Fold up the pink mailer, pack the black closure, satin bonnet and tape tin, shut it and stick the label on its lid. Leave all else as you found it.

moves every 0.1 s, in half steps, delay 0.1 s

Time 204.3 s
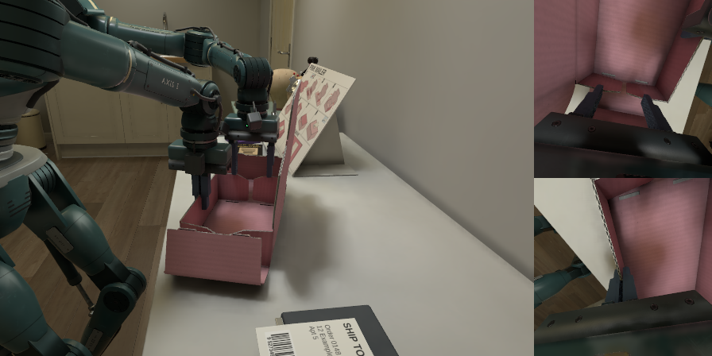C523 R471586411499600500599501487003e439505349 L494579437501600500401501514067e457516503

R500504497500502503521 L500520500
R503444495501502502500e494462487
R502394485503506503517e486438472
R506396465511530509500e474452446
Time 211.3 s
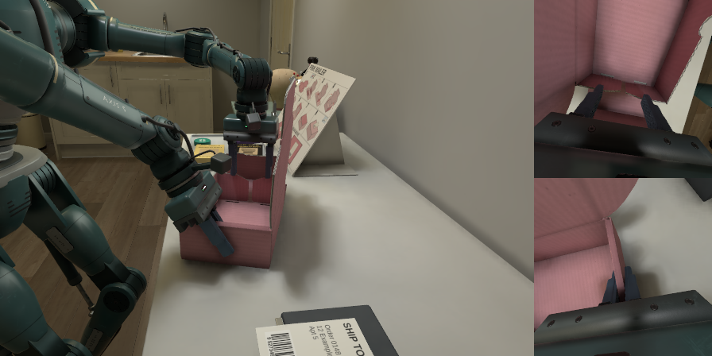C523 R489590380553585493487500401008e429502329 L494579437501600499401501514067e457516502

hold
hold
hold
R504510499500500500508
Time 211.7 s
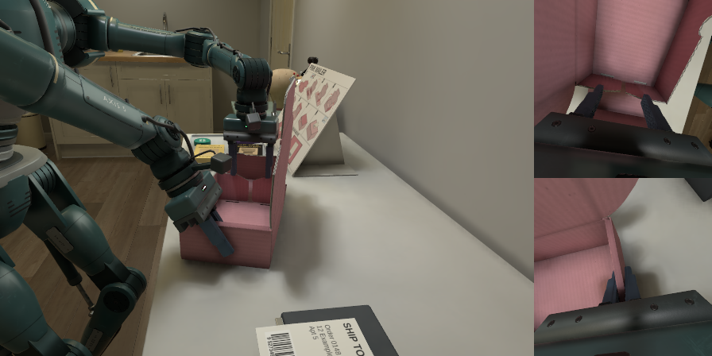C523 R489590379552585493487499401008e429502329 L494579437501600499401501514067e457516502

R503520497
R503530497e500532497
R502540496498502501500e501538502
R500548497498502504500e504534505
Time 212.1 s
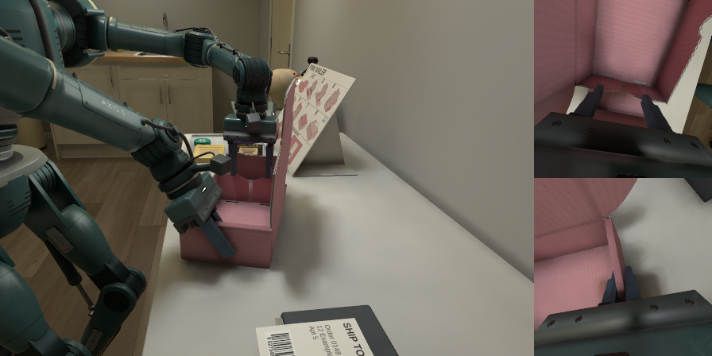C523 R489591379554584492487499401009e429504329 L494579437501600499401501514067e457516502

R500550497 L500512503500500503503
R500548497497502503500 L490480504498490507500e499486511
R502546496494500500510 L481444503495474512506
R502542493487500498500 L477428501489456518500
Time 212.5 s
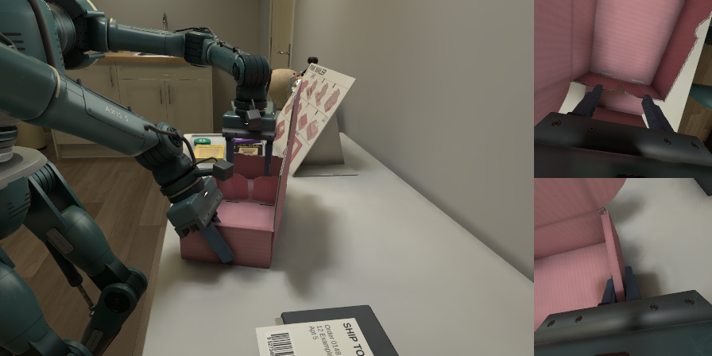C523 R489593379551585492487499401010e429506329 L492576438498600498400498509074e457516503

R501542492479502500500 L473438503483442523505
R502542493483502499500 L477452507480434526500
R503538497493502495492 L481462512481432527507
R505522503508502493500 L492476518481432527500e479502555
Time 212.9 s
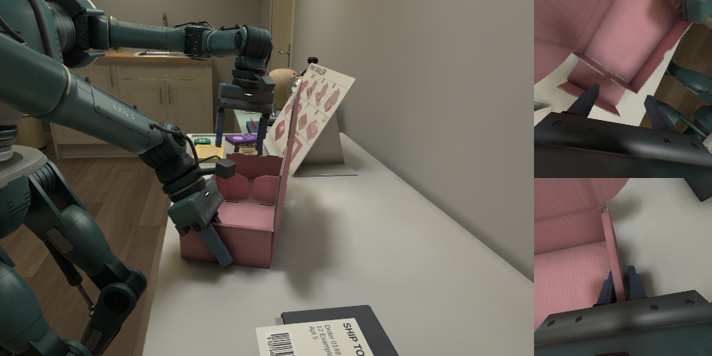C523 R488593378549586486487491401019e431505332 L486563439487598483407482469084e455513511

R505506506515502492490 L503490527481432527509
R506502500508504491500 L512502538481434527500
L519510542480434526508
L523516544481434524500
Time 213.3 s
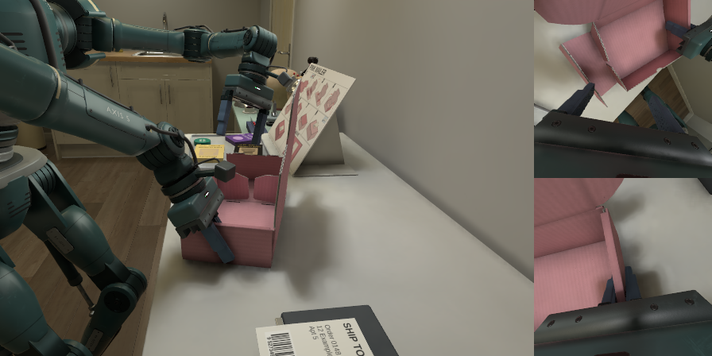C523 R489593380550586493487500401009e429506328 L486561444482592464432462437095e450515523

L526524544481434524507
L528534534483438523500
L527548519485446519500
L526576490489468512500e496528495
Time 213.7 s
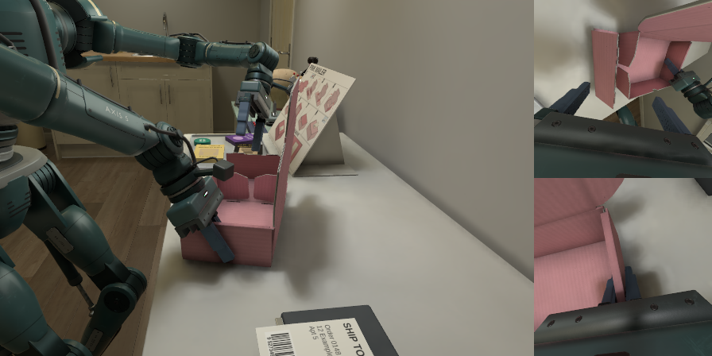C523 R489593380551586493487499401009e428506328 L492566453489582443480443421110e443521533

L523596469497488505500e513536467
R503506497500500497500 L513570470
hold
hold
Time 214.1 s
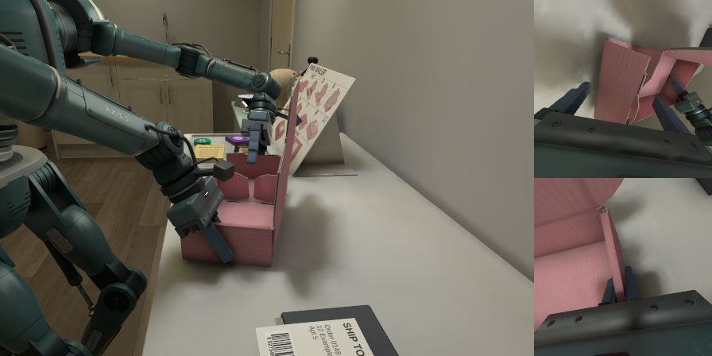C523 R489593379551586493487500401009e428506328 L496581448491580440490440421110e443527530

hold
L502520487
L502536475
L497522460497500500500
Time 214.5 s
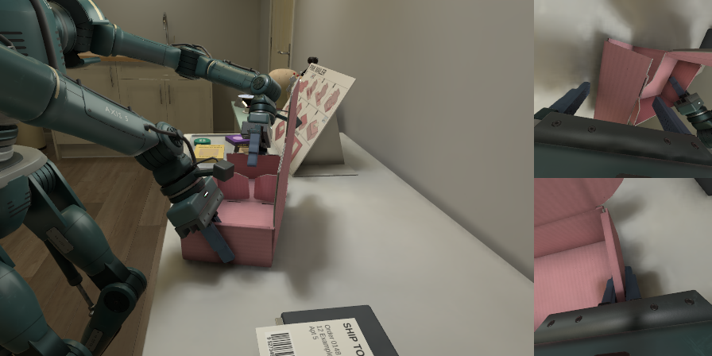C523 R489593379551586493487500401009e428506328 L496583447492580440490440421110e444528529

L496490456494500500500
L494464460490500501500
L497450466486500502500
L495446464476500503500
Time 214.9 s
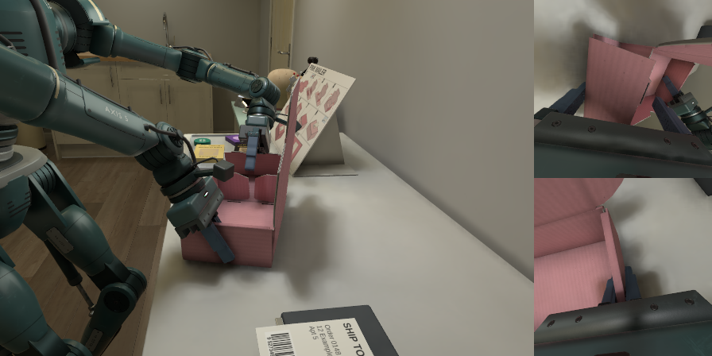C523 R489593379551586493486500401009e428506328 L495580439492577436490436424110e445530525

L495450461469500504495
L497470466473500505500
L497488473481500503486
R501506502 L499506487490500501500
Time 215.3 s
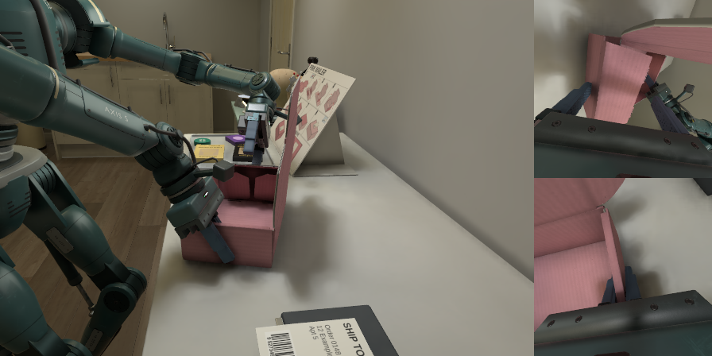C523 R489593379551586493486500401009e428506328 L494572432490564424492423437101e445532525

L500514500497500500481e498502501
L501518504507500499500
L501518504519500497483
L500518500531500496500
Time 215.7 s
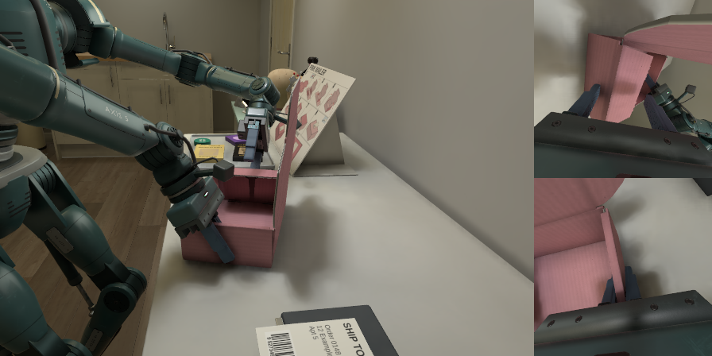C523 R489593379551586492486500401009e428506328 L494574432490565424491424436073e445532525

L500518500541500496491
L500516497549500495500
L500514497553500493500
L500514497554500492500
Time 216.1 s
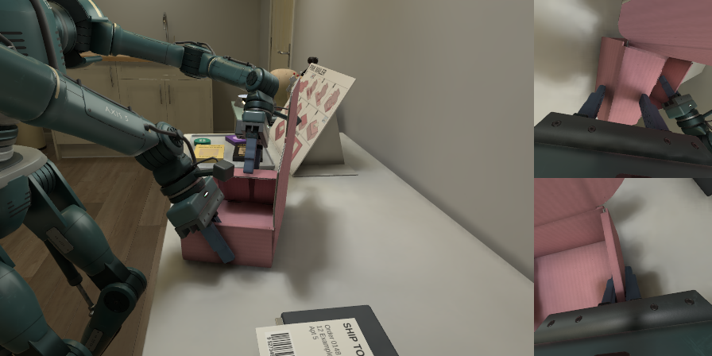C523 R489593379551586492486500401009e428506328 L494578432493585447489447416060e449526520

L502514499554500492495e531456435
L502518499553500493500e527460428
L503522500550498490494
L505528503539498481500
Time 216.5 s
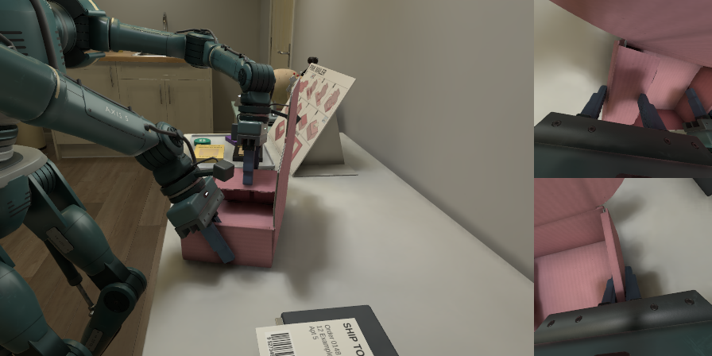C523 R489593379551586492486500401009e428506328 L494581432497598483487483402051e456517507

L508532503525498470495
L513532502508498458500
L515530502499498450496
L511524504495500449500
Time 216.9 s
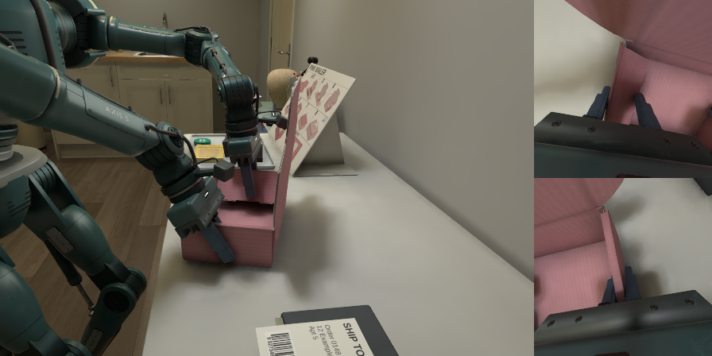C523 R489593379551586493486500401009e428506328 L496587432522598498487501401041e458515501

L507518505492502451492
L502510509493502461500
L501506513496500477485e494502521
L503506516501498489500
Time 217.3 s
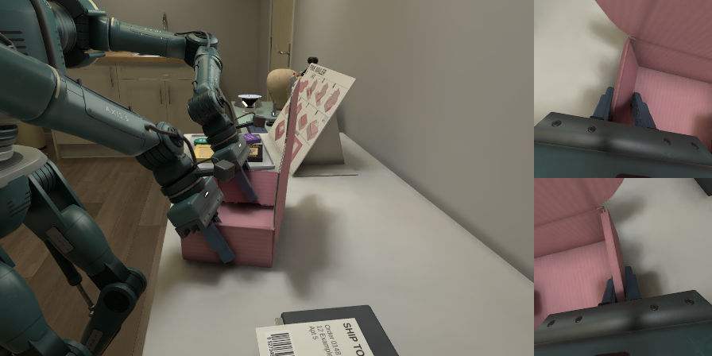C523 R489593379551586493487500401009e428506328 L497589433548587493486499401033e456518507

L503506516500498497490
L502506511501498502490
L502504509501500502490
L501502504501500502492
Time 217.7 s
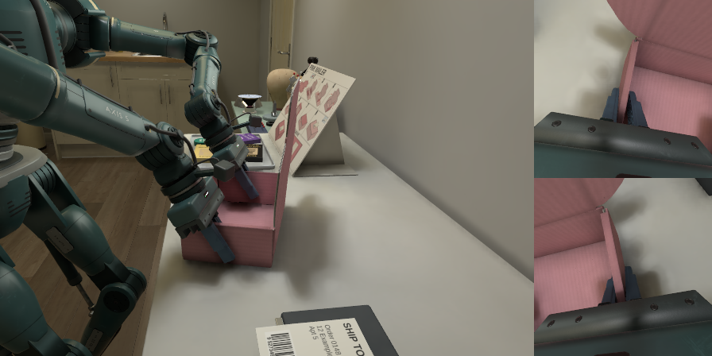C523 R489593379551586493487500401009e428506328 L497590435553585492487499401014e455517509

L503502503503500500493
L503502500503498500495
L503502500501498502495
L502502499500498500495
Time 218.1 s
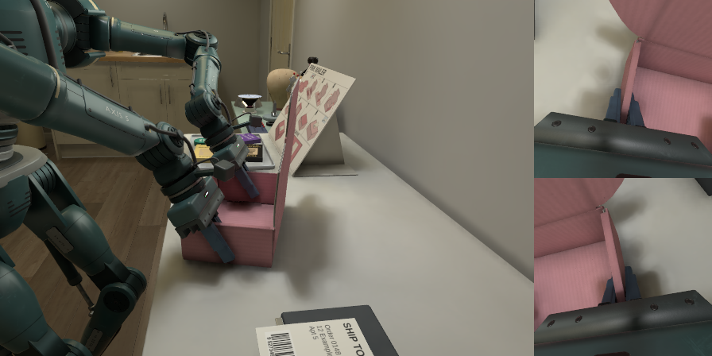C523 R489593379551586493487500401009e428506328 L497590436553585493487500401009e455517509

hold
hold
hold
hold
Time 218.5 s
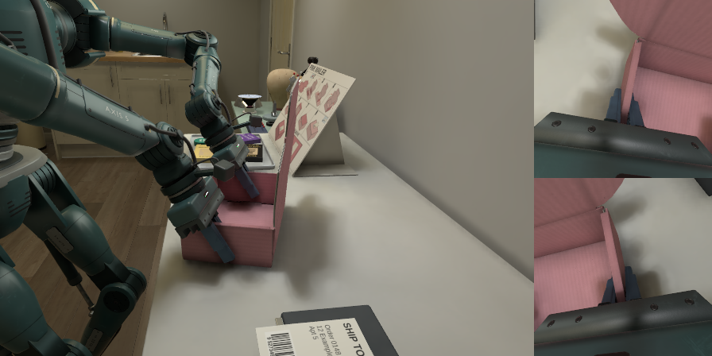C523 R489593379551586493487500401009e428506328 L497590436553585493487500401008e455517509

hold
L502502499500500500508
L502510499
L502518499
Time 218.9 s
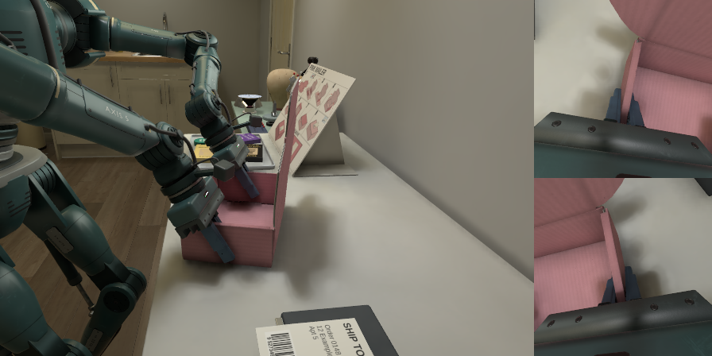C523 R489593379551586493487500401009e428506328 L497590436553585493486500401009e455517509

L502530499
L500538500503498500500
L498542501504498502500
L500548503
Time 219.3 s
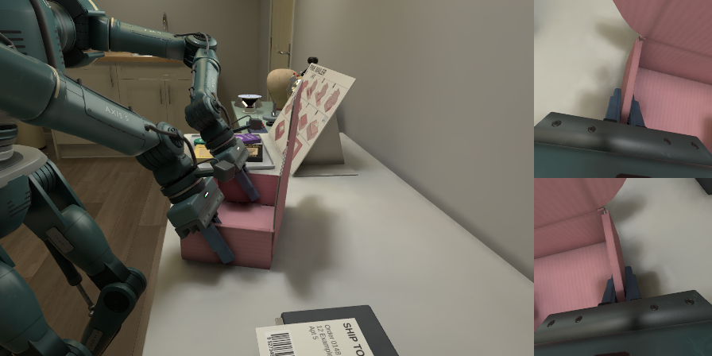C523 R489593379551586493486500401009e429506329 L497591436554584492486500401009e455519509

L500548503
L500546503506498500510
L501544504513498497500
L504542507522498494500
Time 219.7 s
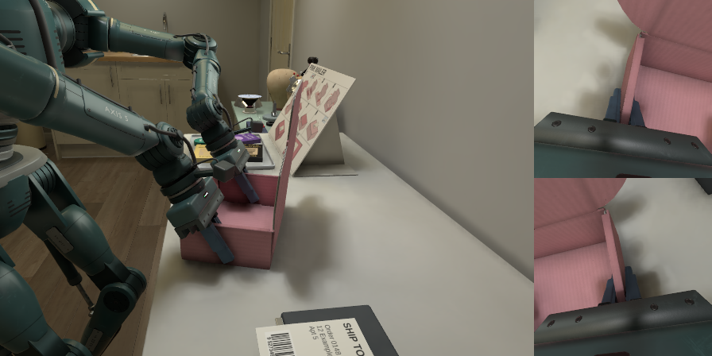C523 R489593379551586493486500401009e429506329 L497593436551586494486501401014e455519508

L504540505517498493500
hold
hold
hold
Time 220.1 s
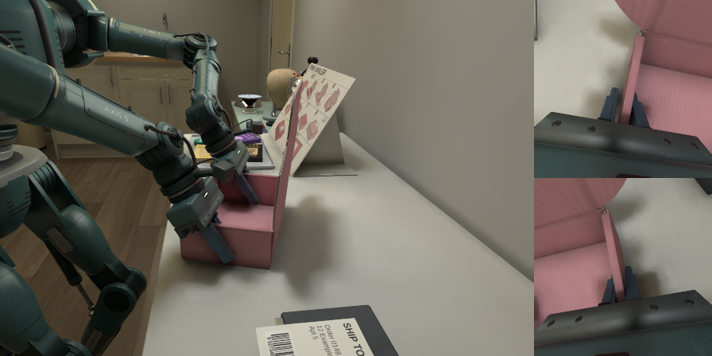C523 R489593379551586492486500401009e429506329 L497593437551586500486508401019e456519506

hold
R504496499499498496513 L503514495492498494503e498506504
R505486496499498496517 L502486493483498496506e496492522
R495458497 L492452497486496493500e495478528
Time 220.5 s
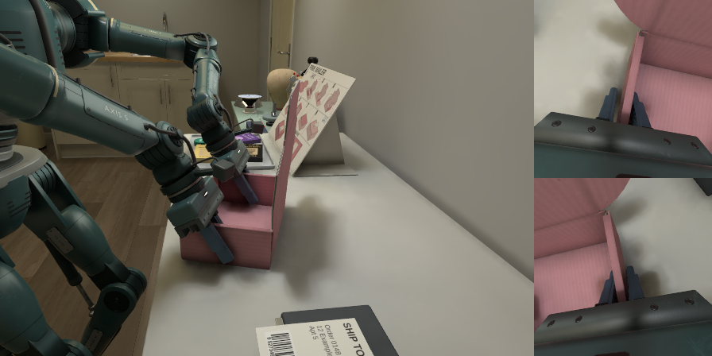C523 R489592379551586493486500401015e428506328 L497593436550586497485505401022e456519507

R480428502500496497506 L483420502496498493540e497460527
R466408503502472496500 L481396514502504496540e495440531
R462406499505444496500 L485394532505514503540
R465406488505428496500 L480424568511532509540
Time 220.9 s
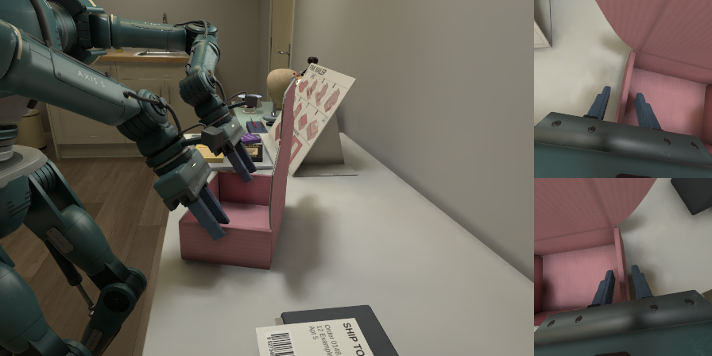C523 R484577379553585500500500400030e424498323 L493576438551585492484501401048e455511513

R476410479505428496500e409440442 L471464597518550514540
R489424472505438496500e422448460 L471494603517552517540
R501434467505448496500e436480466 L480500589515546514500
R505444463503452497500e448520466 L485502580513540512500
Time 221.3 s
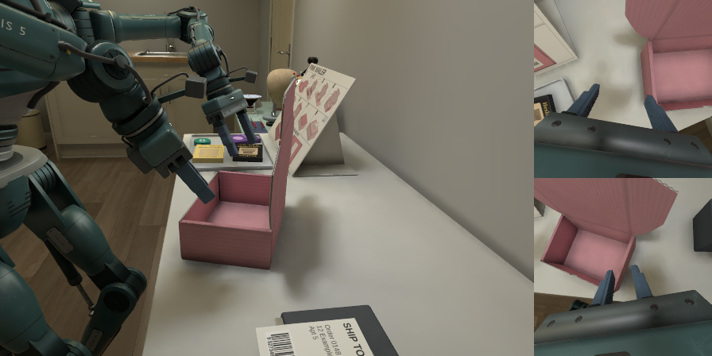C523 R480560374549583528545503411030e406486311 L488569456540591486453507412084e446503531

R507444459503448497500e457542466 L490504586515542514500
R507442459503446497500e473548476 L494506593516544515500
R515440460505442496500 L499510605517548517500
R536444465505434496500 L503512615519554515500
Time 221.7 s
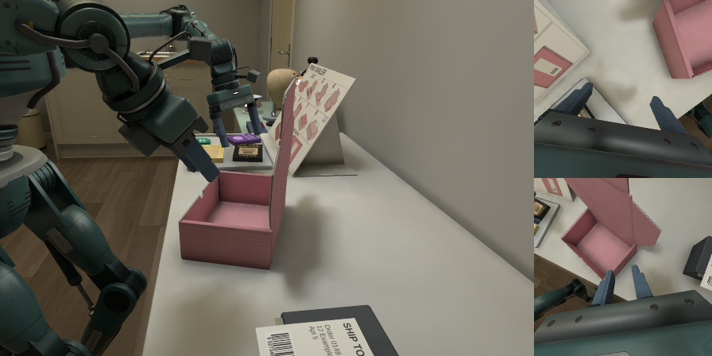C523 R482547366537581546574505433030e397493304 L486570474527595486428510431101e435501544

R554448471505430496500 L505512621520558517500
R559458480505438496500 L504512608517552517500
R558466481505446496500 L504510595515546514500
R546476483503458497500 L504508598515548514500e485500510
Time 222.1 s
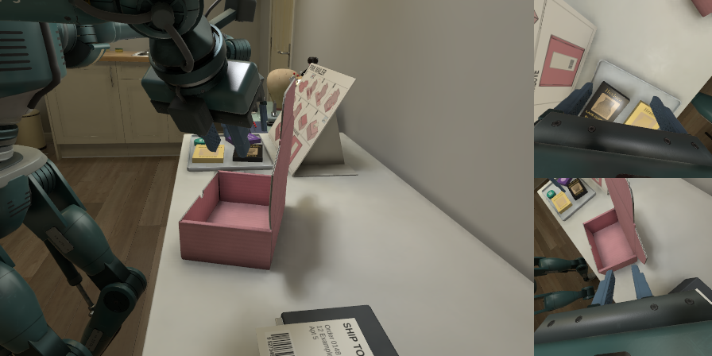C523 R492537361514578561596505473030e409496310 L487572498511599490407507463101e426503551

R525488492502478499500 L504510614519554515500e490498506
L502508602518548514500e491496505
L501504558509528508500
hold
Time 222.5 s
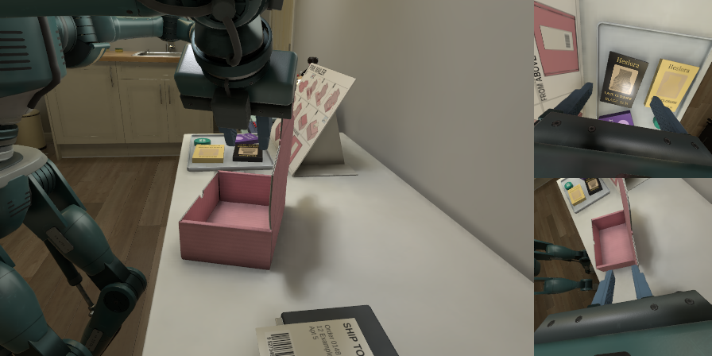C523 R497535359505577564599504487030e419496319 L488573518500600499400500496101e423503553

hold
hold
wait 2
R499500498
R497500500
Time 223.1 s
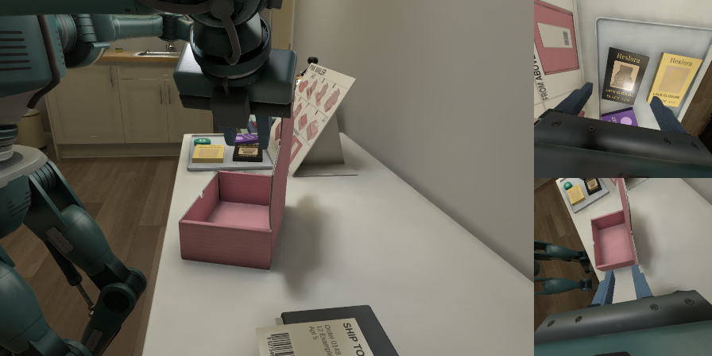C523 R497535359506577564599504487030e419496319 L488573519500600500400500498101e423502553

hold
hold
hold
L500532484500500500503
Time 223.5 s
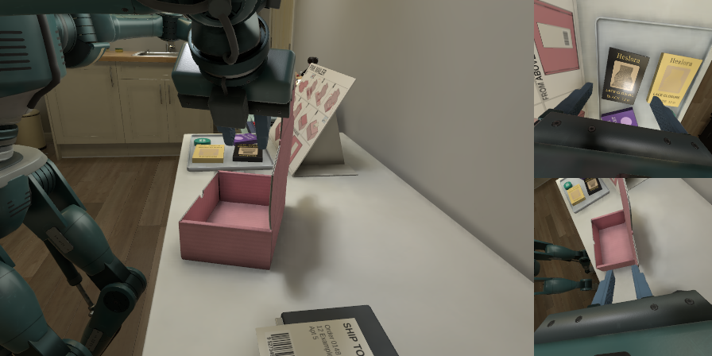C523 R497534359506577564599504487030e419496318 L488573519500600500400500498101e423502553

L500564470
L500584473500502500500
L501580486
L499566493
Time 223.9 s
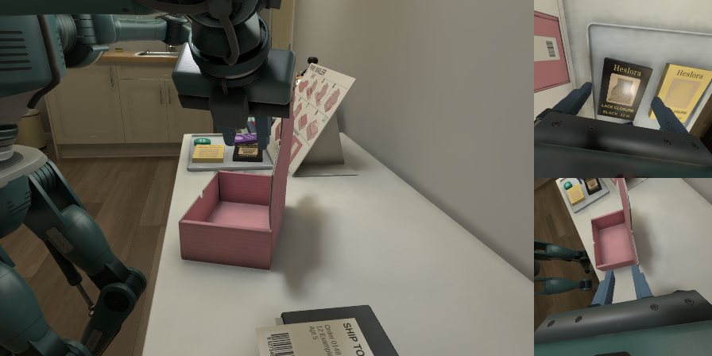C523 R497535359506577564599504487030e419496318 L488586514500600500400500499104e426505551

L500548497
L502526499
hold
hold
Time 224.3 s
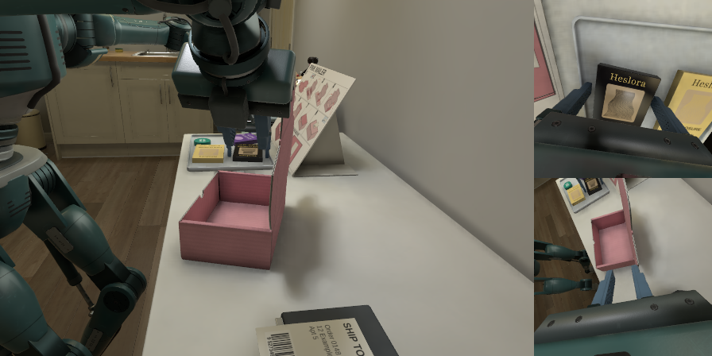C523 R497535359506577564599504487030e419496318 L488595514500600500400500499104e429509549

L500498500500500500497
hold
L500500500
L500500500500500500497
hold
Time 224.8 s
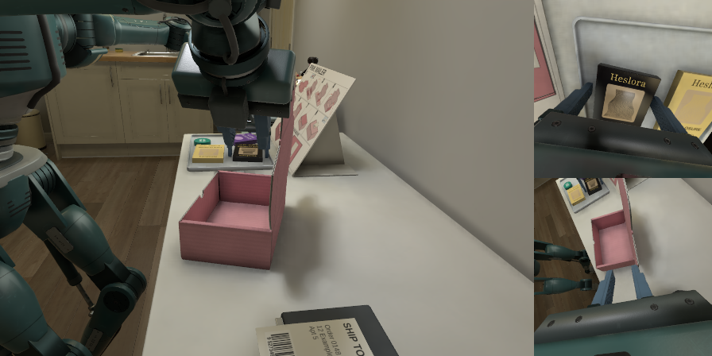C523 R497535359506577564599504487030e419496318 L488595514500600500400500499101e429509549

L500500500500500500497
hold
L500500500500500500497
hold
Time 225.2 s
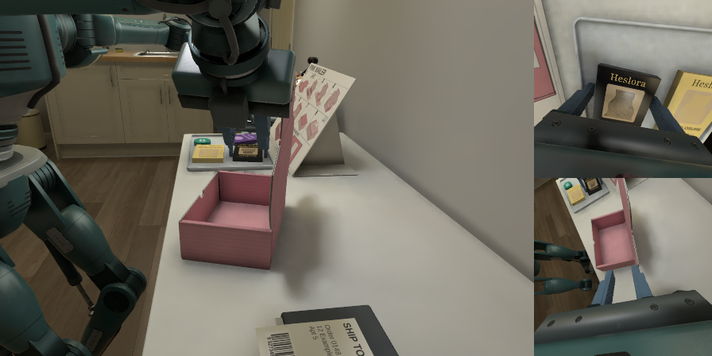C523 R497535359506577564599504487030e419496318 L488595514500600500400500499095e429509549

L498500501500500500497
hold
L500500500500500500497
hold
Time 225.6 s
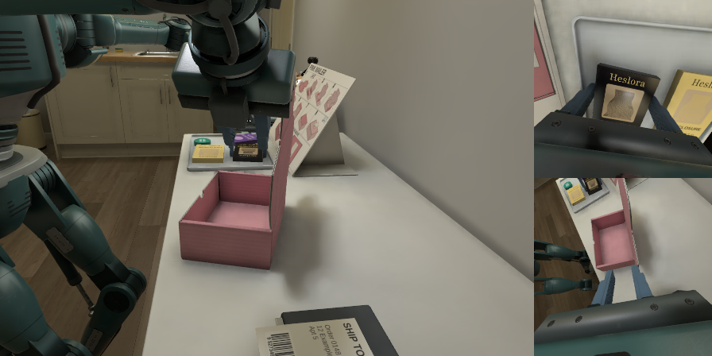C523 R497535359506577564599504487030e419496318 L488595514500600500400500499089e429509549

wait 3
L500486500
Re500502500 L499464498e495482504
L499426490500498500500
L499402477500492500497
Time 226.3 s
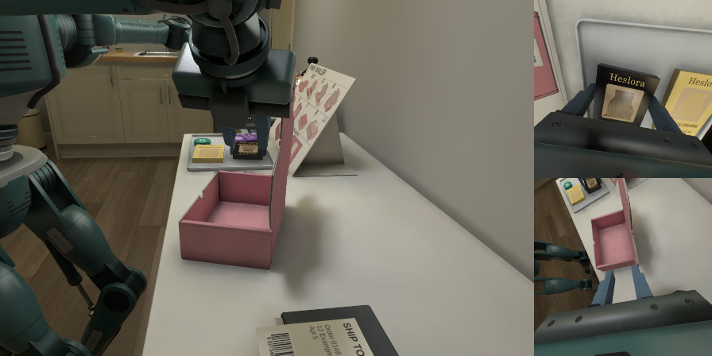C523 R497535359506577564599504487030e419496318 L488592514500600500400500499089e428507549

L495416443500474500500
L491448412501456502500
L491470390501446502500e547478459
Re501492502 L492474385500444500500
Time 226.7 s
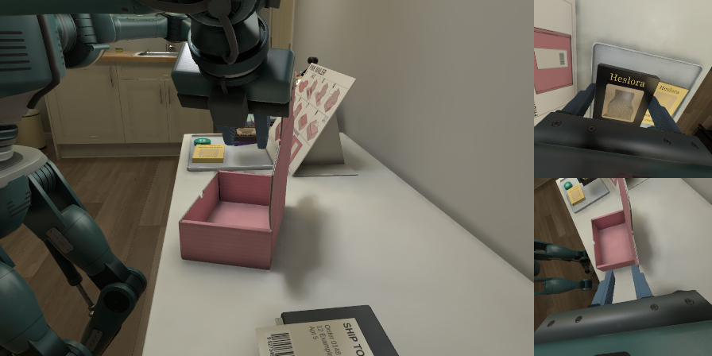C523 R496534359506577564599504487030e419496318 L487576503500600500402500482088e430503548

L492476385500444500500
L495478385500444500500
L500484385500444500500
L510488387499444498500
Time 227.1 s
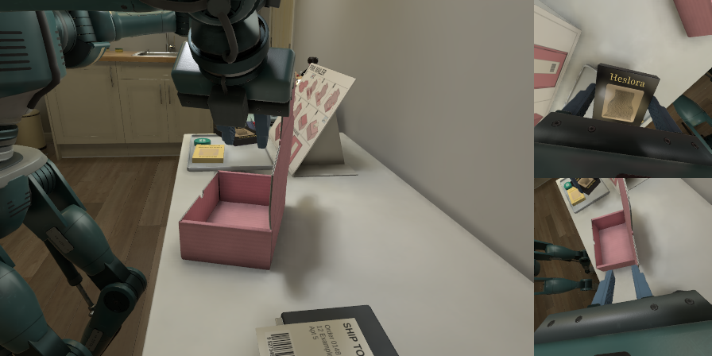C523 R496534359506577564599504487030e419495318 L485571482500600500414500449088e441498537

L520492386499444498500
L528498387499444498500
L536500386499444498500
L537502388500444500500e535504392
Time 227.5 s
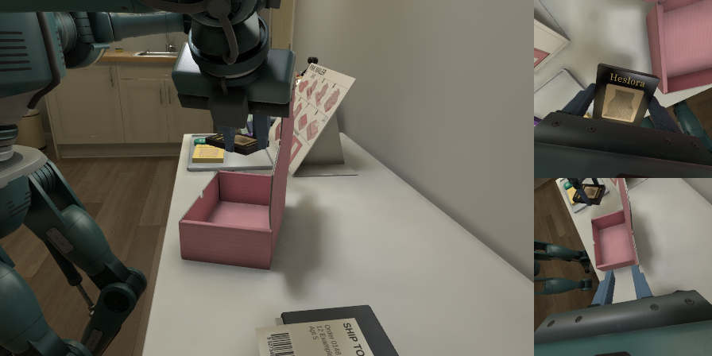C523 R497534359506577564599504487030e419495318 L489569455500600500445500417088e452497519

L535502389500446500500e529504384
L531504387499450498500e520506381
L519508379499468498500
R500500500 L506510383499486498500
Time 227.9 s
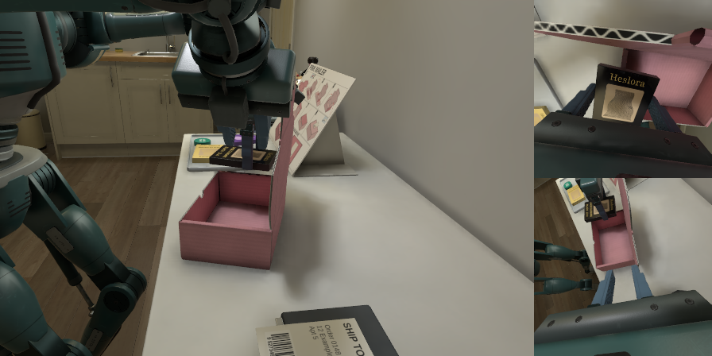C523 R497534359506577564599504487030e419495318 L495569435499600501476501403088e459499495

L498506422
L500502473
hold
hold
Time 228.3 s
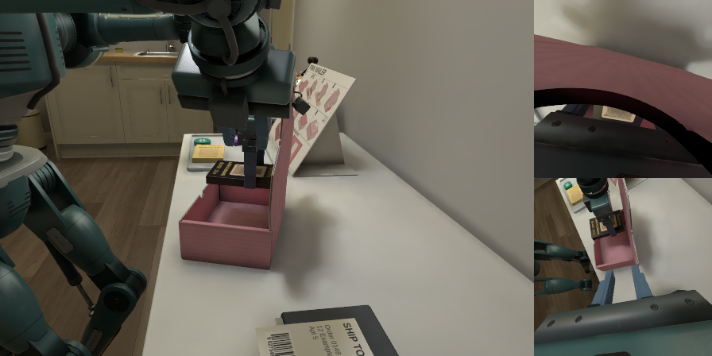C523 R497534359506577564599504487030e419495318 L497571415500600500487500401088e459502478

hold
hold
L503540500
L507582499
